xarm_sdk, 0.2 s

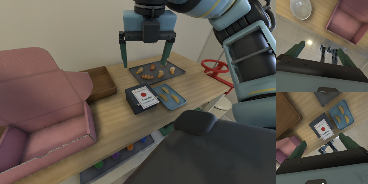R 412 -250 234, 13 -8 -99, -56 -83 -1, 110. L 390 223 231, 14 0 -99, 0 -100 0, 110. Base. Head -41 43. Camera 215 -54 364, 55 -47 -68, -65 -76 0
right.set_servo_cartesian([411.7, -249.6, 233.8, -179.7, -8.5, -34.4])
right.set_gripper_position(850)
left.set_servo_cartesian([390.2, 222.9, 231.2, -179.8, -7.9, 0.1])
left.set_gripper_position(850)
base.move(0.0, 0.0, 0.0)
head.move(-40.5, 43.2)

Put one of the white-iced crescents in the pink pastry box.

right.set_servo_cartesian([422.5, -294.2, 223.9, -179.6, -7.5, -36.9])
right.set_gripper_position(541)
left.set_servo_cartesian([390.4, 223.0, 231.3, -179.8, -7.9, 0.1])
